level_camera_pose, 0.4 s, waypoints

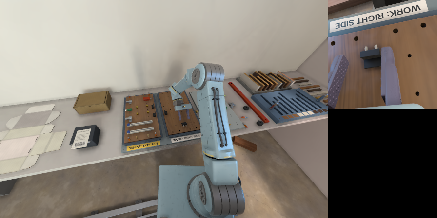R 110 591 427, 15 52 -84, -98 0 -18, 44. Base. Head 2 49. Camera 656, 0 76 65, 100 0 0
R528648357515552416402500482044 B500500500 E500500

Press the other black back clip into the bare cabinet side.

R528649356516550415402500482044
